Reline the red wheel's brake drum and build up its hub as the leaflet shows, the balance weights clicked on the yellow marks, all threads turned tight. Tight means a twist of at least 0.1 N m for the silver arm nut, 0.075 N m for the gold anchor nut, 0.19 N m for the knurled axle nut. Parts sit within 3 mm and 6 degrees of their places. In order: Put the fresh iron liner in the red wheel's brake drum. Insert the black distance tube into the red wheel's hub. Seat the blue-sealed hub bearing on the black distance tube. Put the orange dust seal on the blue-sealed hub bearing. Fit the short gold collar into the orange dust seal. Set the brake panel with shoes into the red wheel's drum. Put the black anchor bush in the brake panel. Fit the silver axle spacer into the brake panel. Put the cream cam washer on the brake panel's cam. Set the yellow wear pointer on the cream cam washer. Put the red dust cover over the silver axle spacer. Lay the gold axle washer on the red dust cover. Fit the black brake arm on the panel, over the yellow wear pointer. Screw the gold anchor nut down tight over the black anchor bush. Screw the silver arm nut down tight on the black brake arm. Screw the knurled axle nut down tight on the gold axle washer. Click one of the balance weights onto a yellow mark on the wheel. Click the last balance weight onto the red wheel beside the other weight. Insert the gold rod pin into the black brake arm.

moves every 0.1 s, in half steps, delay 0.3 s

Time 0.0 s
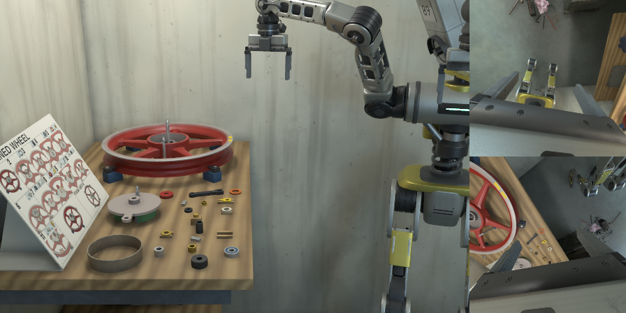C519 R525571637500600500595500469110e586530601 L640573552500600500405500531110e711531556

hold
R500496500 L500496500
R500484500e500482500 L500482500e500482500
R500466500e500464500 L500466500e500464500
R500454500e500456500 L500454500e500456500
R500448500e500456503 L500448500e499456502
R500450500e500458503 L500450500e499458502
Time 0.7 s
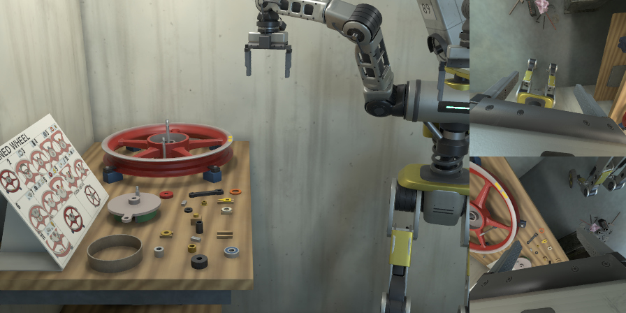C519 R525568637500600500595500469110e586529601 L640570552500600500405500531110e711530557

R500456500e500460500 L499458502e499460502
R500462500e500460500 L500462500e500460500
R500462500e500460500 L500462500e500460500
R500464500e500462500 L500464500e501460498
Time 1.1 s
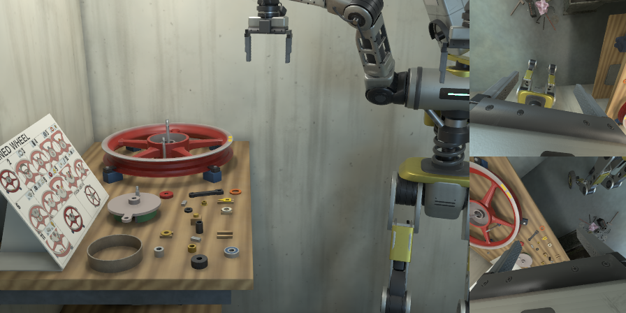C519 R525557638500600500595500469110e586519601 L640559552500600500405500531110e710520557

R500472500e501462496 L500472500e503462497
Re501478496 Le503478497
hold
hold
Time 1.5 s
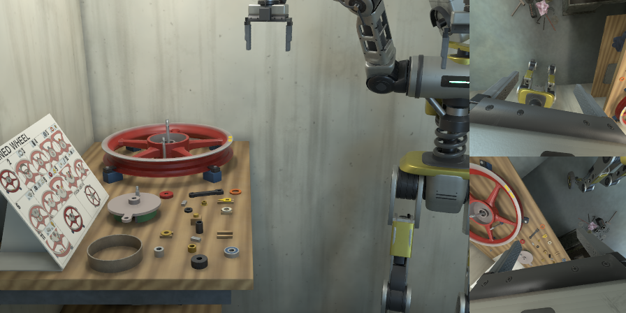C519 R525549638500600500595500469110e586510601 L640551552500600500405500531110e710511557

hold
hold
B500500499
B500500493
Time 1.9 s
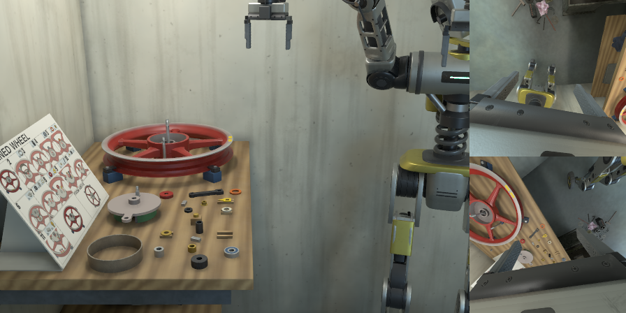C519 R525548637500600500595500469110e586507601 L640550552500600500405500531110e711509556

B500500482
B500500468
R500500503 B500500456
L499500502 B500500445
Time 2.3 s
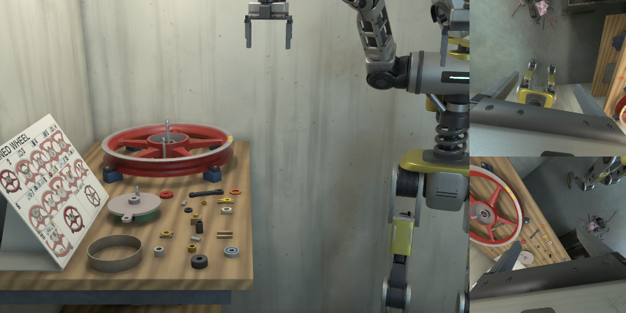C519 R525548639500600500595500468110e586507601 L639550552500600500405500532110e710509556

R500500503 L499500502 B500500437
B500500431
B500500428
B500500427
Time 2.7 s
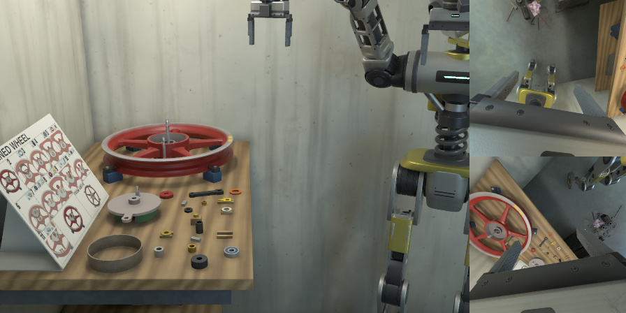C519 R528548661500600500589500454110e582507612 L627550558500600500411500546110e700509552

B500500428
B500500432
B500500438
B500500447
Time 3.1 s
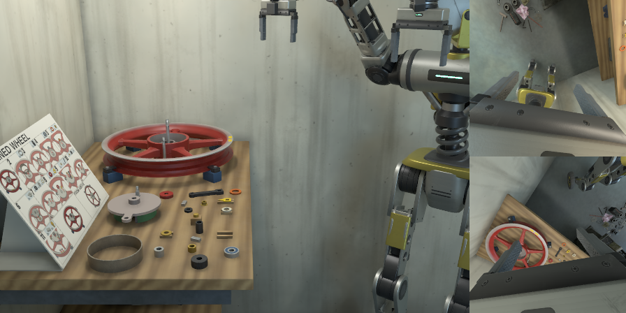C519 R536548688500600500578500438110e580507632 L614550567500600500422500562110e682509547

B500500458
B500500470
R498500499 B500500482
B501500494
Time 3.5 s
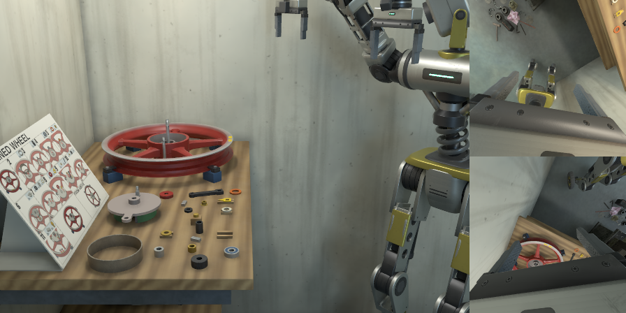C519 R551548714499600500564500423110e582507649 L601550581500600500436500577110e665509546

R498500496 L501500498 B506500500
B515500500
R497500497 B524500498
B533500498
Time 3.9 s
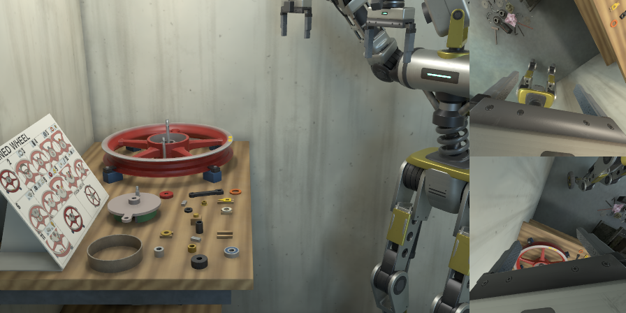C519 R554548719499600500560500420110e583507654 L599550583500600500440500580110e660509546

B540500498
B547500497
B553500496
B558500496
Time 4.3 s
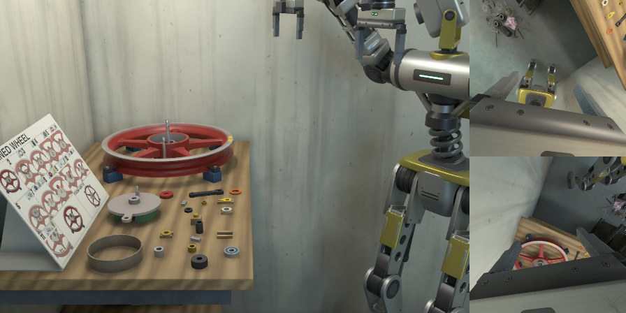C519 R545548712499600500560500420110e575507649 L590550577500600500440500580110e652509541

B562500497
B566499497
B568499496
B569500495
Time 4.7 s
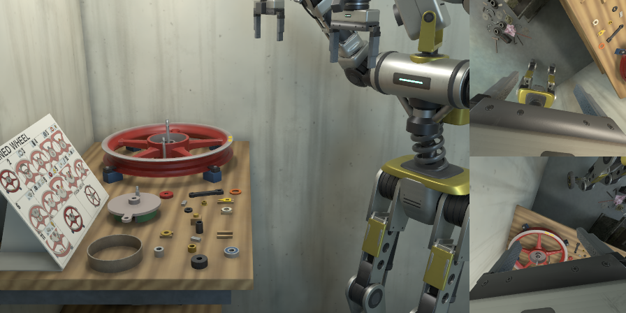C519 R526548699499600500559500419110e557507636 L570550563500600500441500581110e632509527

B568500496
B567500496
B565500496
B561500496
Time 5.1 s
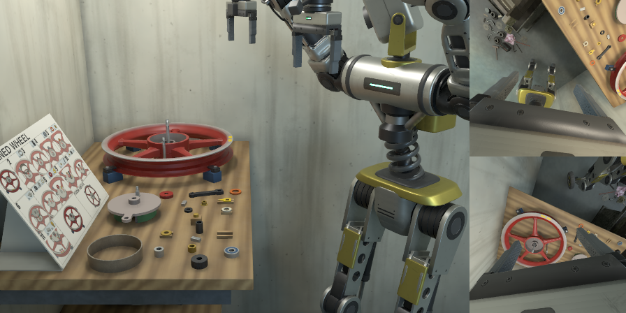C519 R503548683500600500558500418110e533507619 L544550546500600500442500582110e607509510

B556500497
B551500497
B545500498
B538500498
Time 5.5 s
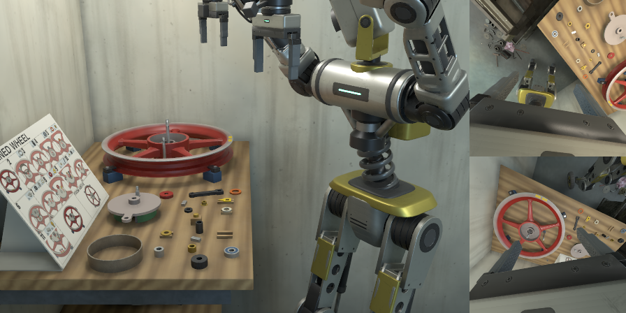C519 R483548670500600500557500418110e509507604 L523550532500600500443500582110e583509493

B530499498
B522499498
B513500499
hold
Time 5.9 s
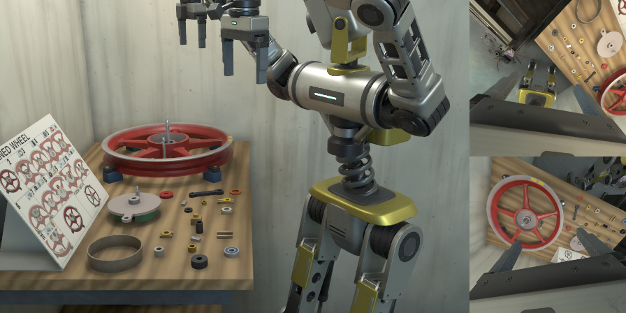C519 R466548658500600500556500417110e493507593 L505550520500600500444500583110e565509482

L503498500
hold
hold
hold
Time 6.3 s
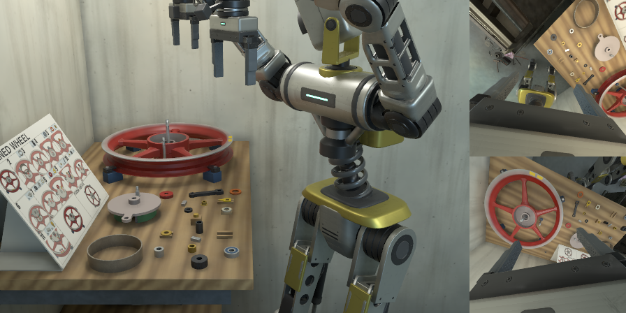C519 R462548656500600500556500417110e488507590 L501550518500600500444500583110e559509478

hold
hold
hold
R500500500500500500474 L503500497
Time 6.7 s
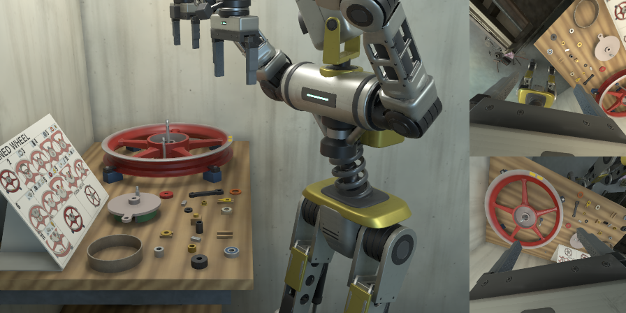C519 R462548656500600500556500417110e488507590 L501550518500600500444500583110e560509478

L511500484500494500500
L524500466500484500500
L539500442500474500500
L554500422500468500500e569502451
L559500413500464500500e579504451
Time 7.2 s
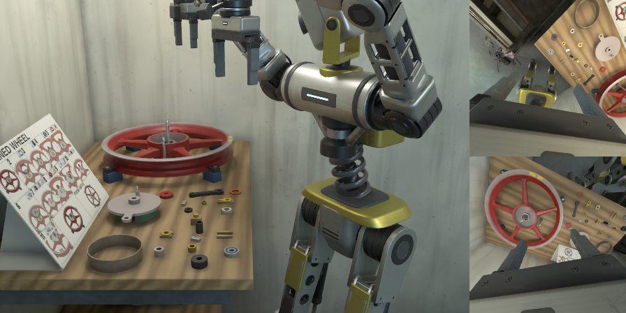C519 R462548656500600500556500417084e488507590 L502550517500600500442500582110e561509477

L561498413500464500500e577510453
L561498413500464500500e575516456
L560500412498462499500e575522462
L560500412498462499500e571526466
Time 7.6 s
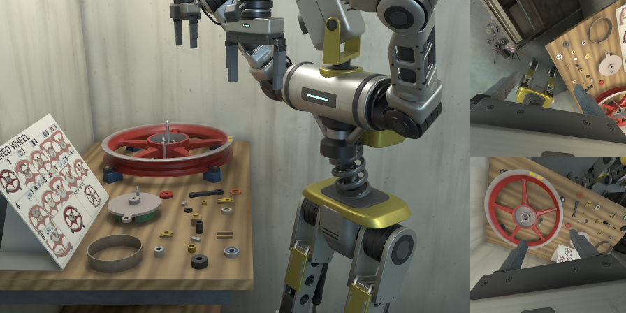C519 R462548656500600500556500417084e488507590 L512550501499600500425499566110e575509467

L560500412501464498500e569528469
L560500412500464500500e567532474
L561500413498462499500e562534477
L561498413498462499500e557536480
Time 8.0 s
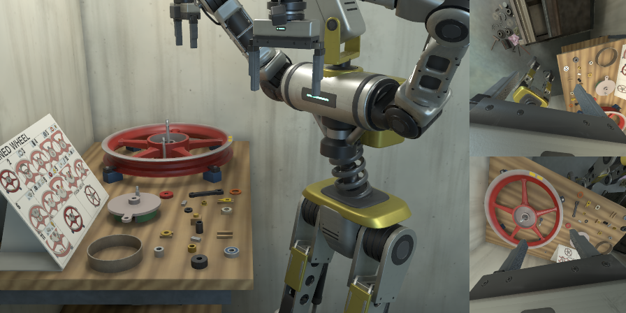C519 R462548656500600500556500417084e488507590 L526550482499600500409499542110e592514458

L560498412498464499500e551536483
L557500415498466499500e546536487
L554500422498468499500e538530490
L539500442498476499500e527518497
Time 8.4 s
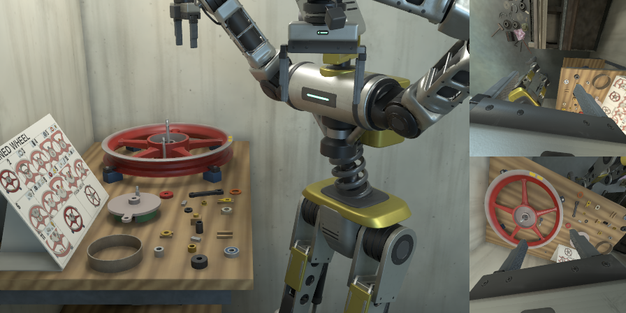C519 R462548656500600500556500417084e488507590 L539550462499600500401499515110e606522452

L523498464498484499500e516506503
L510498482e507498504
L502498494500498500500
hold
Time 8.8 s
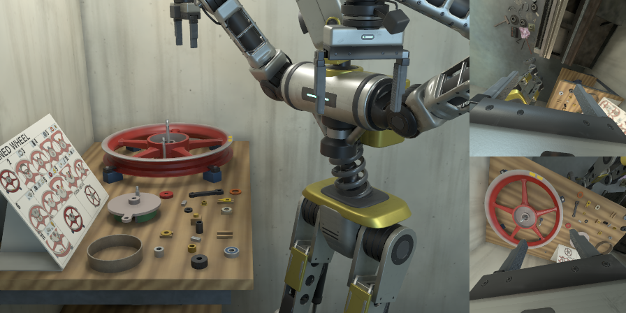C519 R462548656500600500556500417084e488507590 L550550447500600500400500494110e615529450

hold
R502500501508502491500
R502500504516502482500
R503498505526504470500
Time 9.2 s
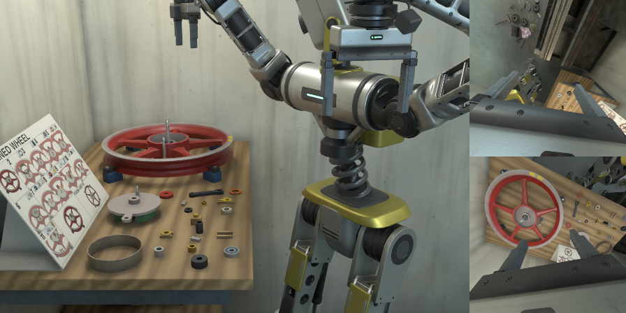C519 R462548656500600500556500417084e488507590 L552550444500600501401500488110e616529450

R509494508535508459500
R512490508539510454500
R513486506540512453500e458564469
R516482503542514451500e461566472
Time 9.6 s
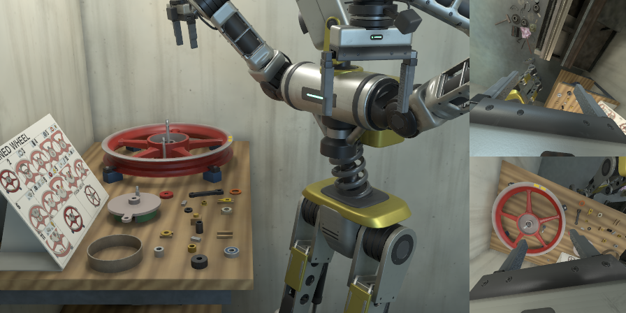C519 R463548657513598511555502416084e483512586 L552550444500600500401500489110e616529450

R517476499542516451500e461572475
R516468493543518453500e464574480
R516464487543520456500
R518460479544524458500
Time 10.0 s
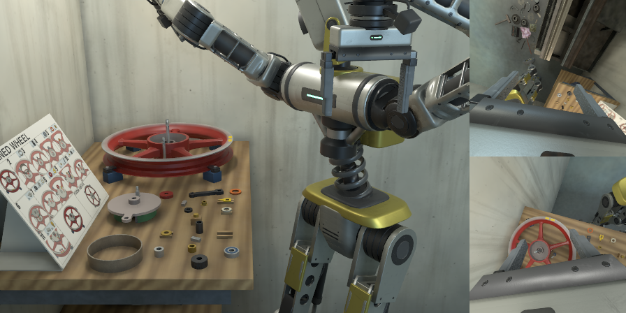C519 R466545658548580536549510413084e474526579 L552550444500600500401500489110e615529450

R518454473545526460500
R514452465547526461500
R512450455547528464500e486566498
R511448444547530467500e488558505
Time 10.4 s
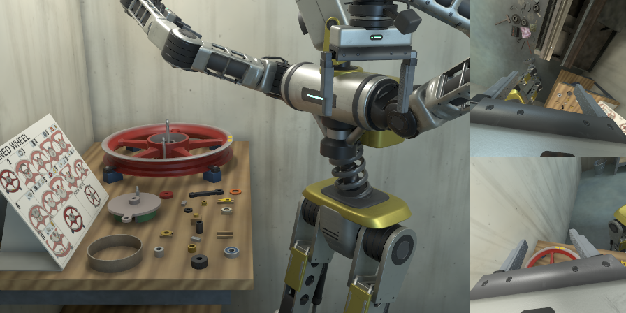C519 R470537655577544547541524412084e466543576 L552550444500600500401500489110e615529450

R511450435549532471500e489560509
R507454424551532475500e491560511
R505458415551534478500e494550510
R504464406551534480500e495546512
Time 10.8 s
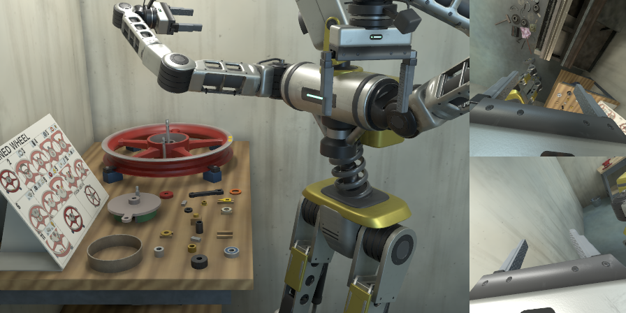C519 R473526645593504537532545416084e463557576 L552550444500600500401500489110e615529450

R502472399554534483500
R497482392554536486500e494562534
R494492390553536490500e493570557
R493504386555536494500e496568573
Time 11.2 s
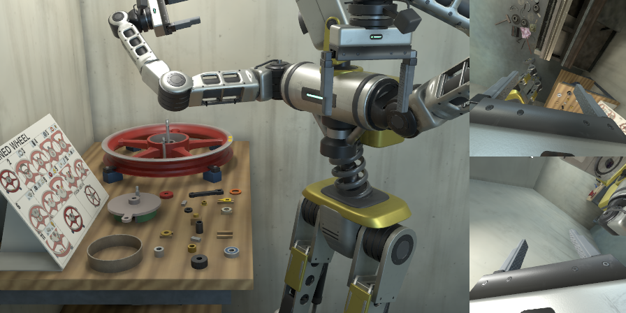C519 R474517627597478509522570432084e461569578 L552550444500600500401500489110e615528450

R491516382555536497500e498558582
R487530380555536500500e500544592
R484542384554536502500e504530603
R480554388554536504500e507512606
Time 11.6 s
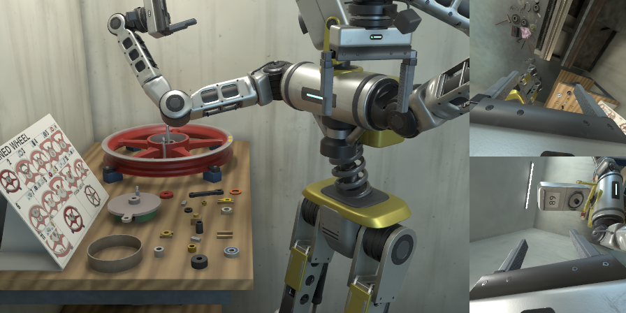C519 R473515605594473478516589457084e460583588 L552550444500600500401500489110e615528450

R475566394554536507500e507494596
R470576403553534509500e507486569
R466584410552532510500e503484542
R461590419549532513500e503480537
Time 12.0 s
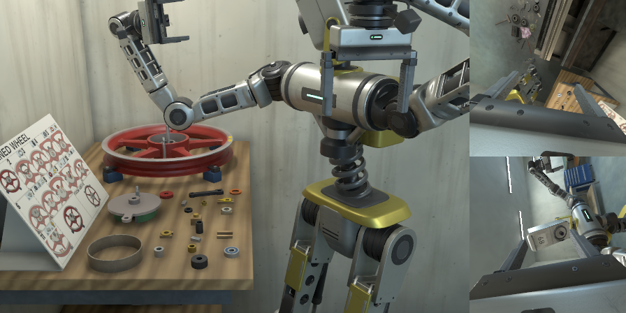C519 R469524576581493442508600500084e461590609 L552550444500600500401500489110e615529450

R458596429546530513500e500482524
R456600438545528515500
R453600441542526515500
R452600448541524514500
